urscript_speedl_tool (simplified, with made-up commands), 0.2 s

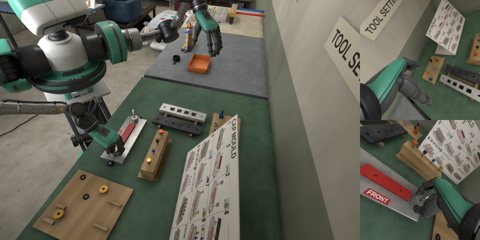R -243 661 496, -2 100 -3, 96 1 -27, 29, tips 15 24 124, 24 67 125, 6 69 125, -10 43 56, -22 42 51. L 110 352 793, 0 100 0, -60 0 80, 96, tips 15 12 123, 21 -106 124, 4 -106 125, -13 -107 122, -28 -104 102. Base. Camera 702, 3 70 72, 100 -4 0

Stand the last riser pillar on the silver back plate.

right: speedl(in_tool([0.000, 0.002, 0.002, 0.00, 0.00, 0.00]), a=5)
right: rq_move(154)
right: set_thumb([0.000, -0.017, 0.000])
right: set_index([0.000, 0.029, 0.000])
right: set_middle([0.000, 0.021, 0.000])
right: set_ring([0.002, -0.003, 0.015])
right: set_little([-0.002, -0.007, 0.013])
left: speedl(in_tool([0.000, 0.000, 0.000, 0.00, 0.00, 0.00]), a=5)
left: rq_move(0)
left: set_thumb([0.000, 0.000, 0.000])
left: set_index([0.000, 0.000, 0.000])
left: set_middle([0.000, 0.000, 0.000])
left: set_ring([0.000, 0.000, 0.000])
left: set_little([0.000, 0.000, 0.000])
set_base([0.000, 0.000, 0.00])
